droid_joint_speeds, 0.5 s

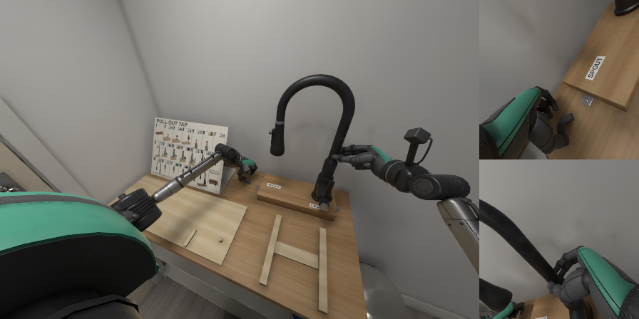R joints 43 19 -31 92 46 -44 65, 630 17 1032, 15 90 -40, 99 -16 1, 18, tips 22 29 124, 23 63 125, 6 61 124, -10 41 61, -22 40 55. L joints 37 43 -27 78 51 -56 -10, 601 341 819, 2 6 -100, -95 31 0, 14, tips 17 -26 106, 17 -67 108, 7 -43 74, -10 -40 66, -22 -39 60. Torso joints 269. Base. Head 32 31. Camera 119 46 1338, 67 46 -59, 53 -84 -5

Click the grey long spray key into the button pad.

[0.00, 0.00, 0.00, 0.00, 0.00, 0.00, 0.00, 0.96, 0.000, 0.000, 0.000, 0.000, 0.000, 0.000, 0.000, 0.000, 0.000, 0.000, 0.000, 0.000, 0.000, 0.000, 0.000, -0.04, -0.01, 0.00, -0.03, 0.01, 0.09, -0.07, 0.86, 0.000, 0.000, 0.000, 0.000, 0.000, 0.000, 0.000, 0.000, 0.000, 0.000, 0.000, 0.000, 0.000, 0.000, 0.000, 0.000, 0.000, 0.000, 0.000, 0.00, 0.00]
